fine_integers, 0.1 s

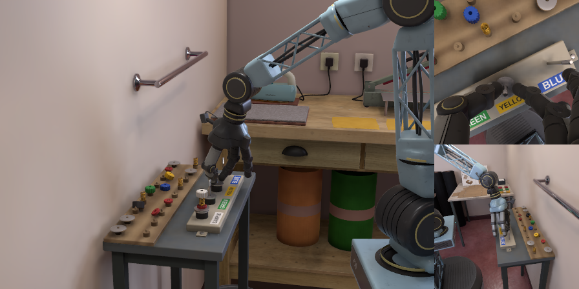R 518 -266 55, 23 -19 -96, -64 -77 0, 14, tips 0 -18 176, 30 95 176, 0 19 178, -30 99 175. Camera 495 1294 607, 2 -96 -28, -100 -2 0
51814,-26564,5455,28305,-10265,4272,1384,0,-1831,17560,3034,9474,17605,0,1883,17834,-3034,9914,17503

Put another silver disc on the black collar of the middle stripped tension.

51814,-26525,5463,28307,-10263,4272,0,0,-931,17260,3034,9774,17505,0,484,17234,-3034,10214,17303
